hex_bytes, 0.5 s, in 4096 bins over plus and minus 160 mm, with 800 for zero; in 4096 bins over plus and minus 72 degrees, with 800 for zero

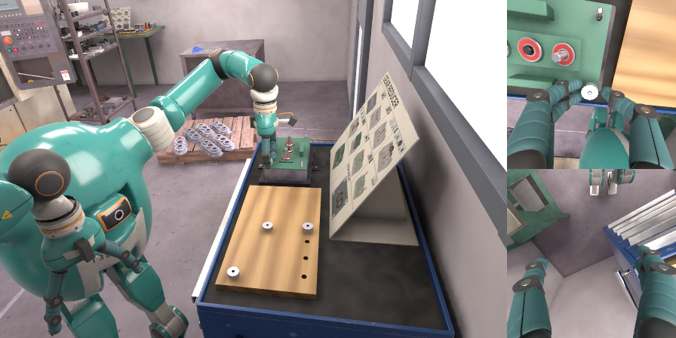R -303 460 388, 0 100 0, 59 0 80, 126, tips 0 -75 146, 12 74 147, -12 74 147. L 2 494 849, 0 100 0, -13 0 -99, 26, tips 0 22 145, 12 -21 147, -12 -21 146. Base. Camera 1534, -4 52 85, 100 8 0

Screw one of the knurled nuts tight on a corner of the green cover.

8008008008008008000008008008008008008008008008008187EF804800801178C9E800800800800800800800800800800800800
